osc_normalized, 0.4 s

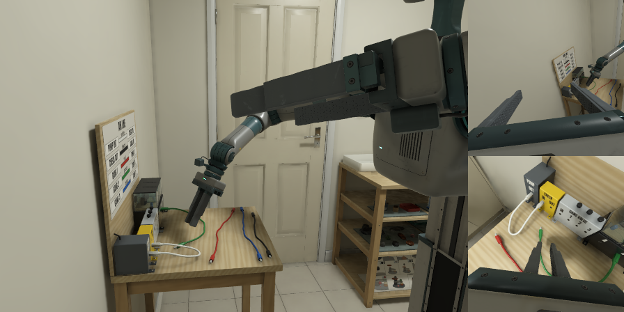R 630 -328 919, 45 25 -86, 50 -86 1, 22. L 513 299 1349, 69 -68 -23, -72 -68 -16, 128. Base. Camera 613 656 1380, -13 -96 -23, -99 13 0

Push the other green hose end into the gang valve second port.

[-0.030, 0.061, -0.035, 0.000, -0.001, 0.010, 0.66, 0.000, 0.002, -0.001, 0.000, 0.000, 0.000, -1.00, 0.000, 0.000, 0.000]
